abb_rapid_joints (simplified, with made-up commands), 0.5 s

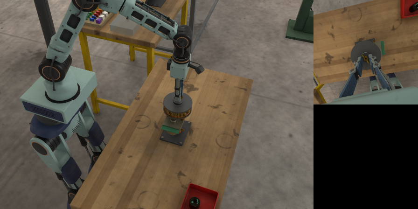R joints -14 24 1 96 0 60 11, 512 133 240, 0 0 -100, 8 -100 0, 23. Torso joints 438. Base. Camera 788 -823 1185, -26 65 -71, 93 37 0
MoveAbsJ [-14.4,24.4,1.2,95.7,-0.3,59.9,11.0], v10, fine, tool0;
g_MoveTo 23.4;
Set_torso [437.5];
Set_base [0.0,0.0,0.0];

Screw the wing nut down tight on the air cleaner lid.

MoveAbsJ [-12.2,26.2,0.7,91.3,-0.1,62.6,8.2], v80, fine, tool0;
g_MoveTo 0.4;
Set_base [0.0,0.1,0.0];
